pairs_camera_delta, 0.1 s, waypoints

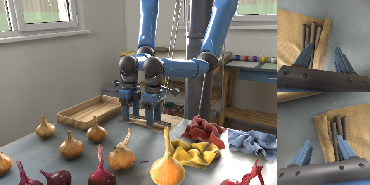R -33 100 1042, 4 95 31, 55 -28 79, 63. L 62 114 983, 3 95 31, -54 28 -79, 55. Base. Camera 452, -3 -95 -31

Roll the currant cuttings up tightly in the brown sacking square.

R: position x=+0 y=+6 z=+2 rotation rx=-0.7 ry=-0.1 rz=+0.4 grip=-6 | L: position x=+0 y=+6 z=+2 rotation rx=-0.1 ry=-0.1 rz=+0.1 | base forward=+0 left=+0 turn_left=+0.0
